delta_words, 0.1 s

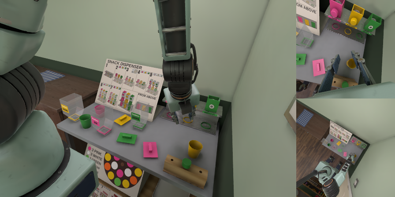R 159 334 474, 29 84 46, 93 -36 6, 46. Base. Camera 506, 2 48 88, 100 -5 0

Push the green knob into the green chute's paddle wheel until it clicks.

R left 13 up 6 near 30 tipnear 17 ccw 6 tipright 3
